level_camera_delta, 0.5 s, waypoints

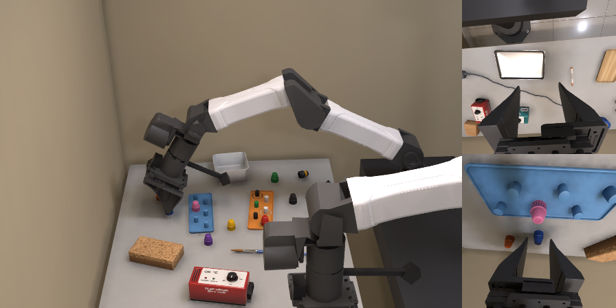R -187 1017 1441, -50 86 0, 0 0 -100, 42. L 160 854 841, -1 100 0, 2 0 -100, 75. Camera 1044, -2 52 85, 100 4 0

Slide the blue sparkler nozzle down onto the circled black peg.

R499500501500500501463
